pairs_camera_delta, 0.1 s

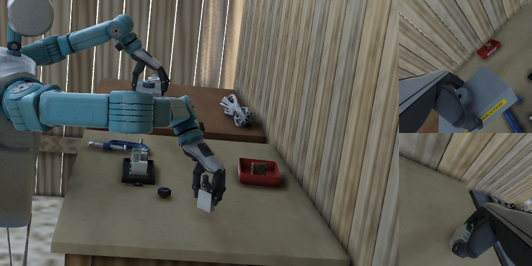R 19 159 1657, -11 96 26, 74 25 -62, 27, tips 15 16 124, 15 73 125, 6 43 67. L -168 -141 2182, -10 96 26, -99 -8 -11, 75, tips 15 -3 125, 22 -92 126, 4 -93 125. Camera 1511, 11 -96 -25

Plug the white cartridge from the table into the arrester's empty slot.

R: position x=-19 y=-29 z=+24 rotation rx=-1.7 ry=+15.4 rz=+4.1 grip=-15 thumb thumb_x=+0 thumb_y=+12 thumb_z=-2 index index_x=+1 index_y=-11 index_z=-2 middle middle_x=+0 middle_y=+0 middle_z=-3 | L: position x=+0 y=+0 z=+1 grip=-15 thumb thumb_x=+3 thumb_y=-34 thumb_z=-3 index index_x=-2 index_y=+22 index_z=-1 middle middle_x=-1 middle_y=+13 middle_z=-1
